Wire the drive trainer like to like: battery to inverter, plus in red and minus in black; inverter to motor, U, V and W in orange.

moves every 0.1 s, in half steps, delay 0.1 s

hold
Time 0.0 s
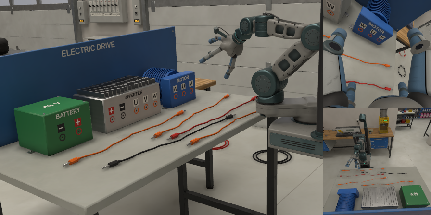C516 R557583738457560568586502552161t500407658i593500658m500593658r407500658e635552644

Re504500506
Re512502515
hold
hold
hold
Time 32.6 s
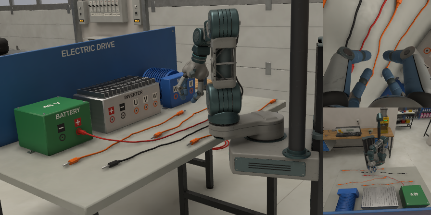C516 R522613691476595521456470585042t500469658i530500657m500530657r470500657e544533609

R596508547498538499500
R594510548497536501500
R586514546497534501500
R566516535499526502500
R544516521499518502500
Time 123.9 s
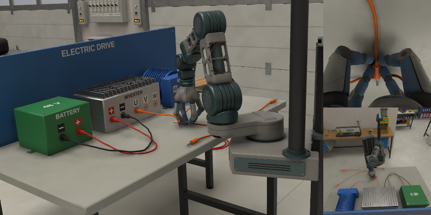C516 R517642695499600500408500461027t500474651i518500651m500519657r480500657e537536639

hold
hold
hold
R499484502
R497464503
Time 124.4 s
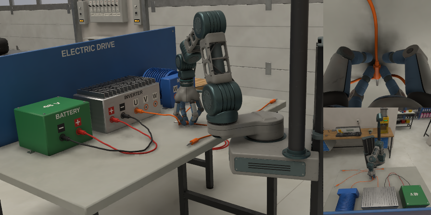C516 R517642695499600500408500461027t500474654i528500651m500519657r480500657e537536639

R487444508506504506500
R475434513511510512500
R457442522509520511500
R442460534504528508500
R431484542497532501500
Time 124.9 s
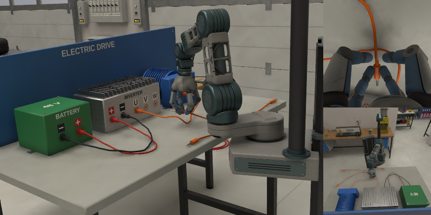C516 R511629698494600506405496468027t500474654i528500651m500519657r480500657e539534633

R428500546494532498500e460524558
R430512546492524493500
R437518542489516490500
R451518539492508493500
R468516527
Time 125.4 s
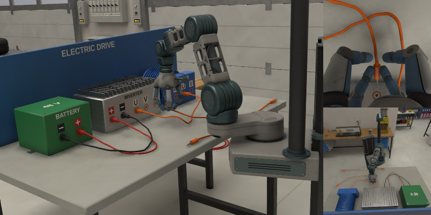C516 R494629708499600501400499491027t500474654i528500651m500519657r480500657e528540649

R484506511502500501500
hold
R500500500
hold
hold
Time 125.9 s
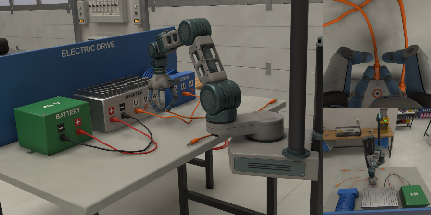C516 R489631712500600500400500492027t500474654i528500651m500519657r480500657e525542654

R488500511
R477500520
R473500523
R479500518
R483498513500500500500
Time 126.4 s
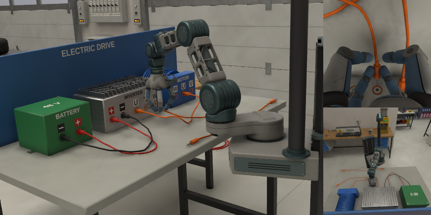C516 R486631715500600500400500492027t500474654i528500651m500519657r480500657e523544657

R487500513
R487500513
R488500511
R491500508
R497500503
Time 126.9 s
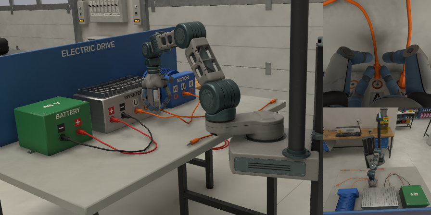C516 R482631718501600500400501492027t500474654i528500651m500519657r480500657e520546660

hold
hold
hold
R500502500508500509500
R499504502517500518500
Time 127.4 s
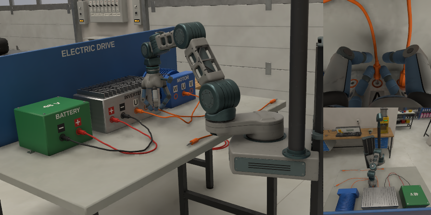C516 R482631719500600500400500492027t500474654i528500651m500519657r480500657e520546661

R497504501523500527500
R497504503523500527500
R494502506525500527500
R491500509525500527500
R485498512520500523500
